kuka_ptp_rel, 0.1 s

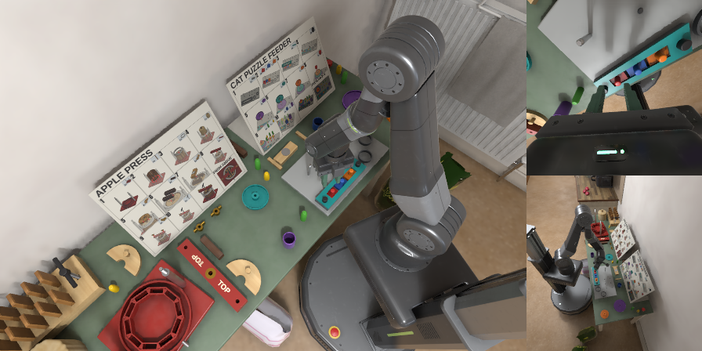R joints -27 37 119 11 34 24, 323 91 96, -19 3 -98, -11 -99 0, 34. Torso joints 434. Base. Camera -38 448 1068, 43 -15 -89, -39 -92 -3

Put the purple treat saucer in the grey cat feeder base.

PTP_REL {A1 3.59, A2 0.55, A3 -1.71, A4 -1.63, A5 0.77, A6 -2.13}
